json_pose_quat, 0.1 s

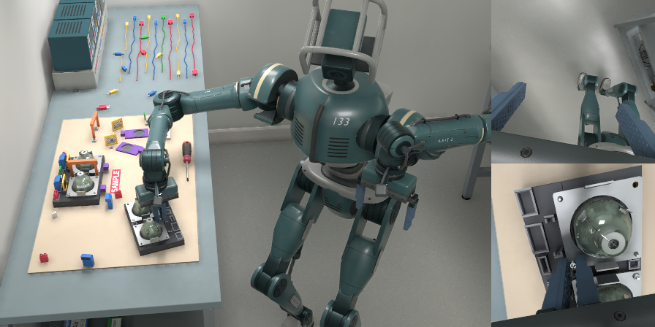R 474 -309 50, 0 0 -100, 87 -50 0, 9. L 365 316 323, 0 0 -100, 0 -100 0, 110. Base. Camera 1443 740 1339, -63 -48 -61, -60 80 -1
{"right": {"position": [0.474, -0.309, 0.050], "rotation": [0.002, -0.866, -0.501, 0.000], "gripper": 0.009}, "left": {"position": [0.365, 0.316, 0.323], "rotation": [0.000, 1.000, 0.001, 0.000], "gripper": 0.110}, "base": [0.000, 0.000, 0.000]}

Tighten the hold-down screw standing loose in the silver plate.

{"right": {"rotation": [0.002, -0.845, -0.535, 0.000], "gripper": 0.022}, "left": {"position": [0.365, 0.316, 0.324]}}
